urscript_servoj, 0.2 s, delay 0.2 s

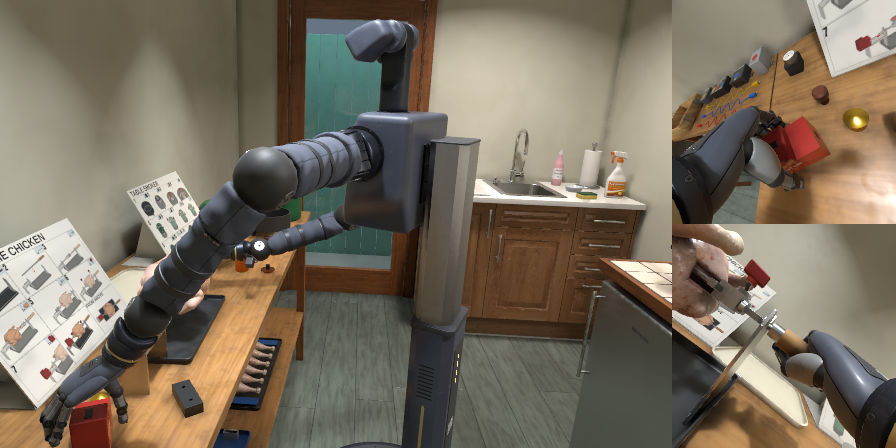R joints 37 5 -66 60 -103 -16 139, 631 134 82, 60 48 -63, 47 43 77, 0, tips 48 81 83, 20 39 67, 6 37 65, -9 35 64, -20 32 58. L joints 69 101 -120 89 27 -21 98, 287 698 49, 0 0 -100, -63 -77 0, 84, tips 15 3 124, 21 -96 126, 4 -96 125, -13 -97 122, -28 -96 107. Torso joints 825. Base. Camera -395 1114 613, 45 -85 -27, -88 -48 4
servoj([0.6451, 0.0930, -1.1575, 1.0502, -1.7911, -0.2708, 2.4264]) # right
rq_move(255) # right
set_thumb([0.048, 0.081, 0.083]) # right
set_index([0.020, 0.039, 0.067]) # right
set_middle([0.006, 0.037, 0.065]) # right
set_ring([-0.009, 0.035, 0.064]) # right
set_little([-0.020, 0.032, 0.058]) # right
servoj([1.1978, 1.7624, -2.0913, 1.5591, 0.4738, -0.3689, 1.7040]) # left
rq_move(32) # left
set_thumb([0.015, 0.003, 0.124]) # left
set_index([0.021, -0.096, 0.126]) # left
set_middle([0.004, -0.096, 0.125]) # left
set_ring([-0.013, -0.097, 0.122]) # left
set_little([-0.028, -0.096, 0.107]) # left
set_torso([0.825])
set_base([0.000, 0.000, 0.0000])

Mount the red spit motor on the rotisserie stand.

servoj([0.6623, 0.1084, -1.1926, 1.0563, -1.8076, -0.2869, 2.4976]) # right
set_thumb([0.046, 0.087, 0.076]) # right
set_index([0.021, 0.040, 0.060]) # right
set_middle([0.008, 0.040, 0.060]) # right
set_ring([-0.010, 0.039, 0.062]) # right
set_little([-0.019, 0.035, 0.056]) # right
servoj([1.2027, 1.7606, -2.1004, 1.5573, 0.4600, -0.3692, 1.7186]) # left
rq_move(38) # left
set_thumb([0.015, 0.000, 0.124]) # left
set_index([0.021, -0.094, 0.126]) # left
set_middle([0.004, -0.093, 0.125]) # left
set_ring([-0.013, -0.094, 0.122]) # left
set_little([-0.028, -0.094, 0.108]) # left
set_base([0.000, 0.000, -0.0004])
